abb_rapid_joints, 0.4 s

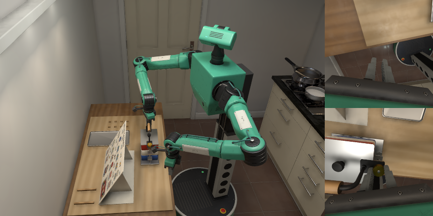R joints 77 31 -99 117 -107 81 -98, 448 -74 184, 0 0 -100, 10 -99 0, 25. L joints 104 78 -121 123 83 -74 12, 439 397 241, 0 0 -100, -55 -83 0, 14. Torso joints 829. Base. Camera 760 1292 1308, -23 -79 -57, -96 27 2
T_ROB_R: MoveAbsJ [76.8,30.9,-99.0,116.8,-107.4,81.4,-97.7], vmax, fine, tool0;
T_ROB_R: g_MoveTo 25.3;
T_ROB_L: MoveAbsJ [104.4,77.6,-121.0,123.3,83.0,-74.1,12.3], vmax, fine, tool0;
T_ROB_L: g_MoveTo 14.0;
Set_torso [828.9];
Set_base [0.0,0.0,0.0];

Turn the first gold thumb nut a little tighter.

T_ROB_R: MoveAbsJ [73.1,31.4,-94.7,116.7,-108.9,84.6,-51.9], vmax, fine, tool0;
T_ROB_R: g_MoveTo 17.3;
T_ROB_L: MoveAbsJ [104.5,77.6,-121.0,123.3,83.0,-74.1,12.3], vmax, fine, tool0;
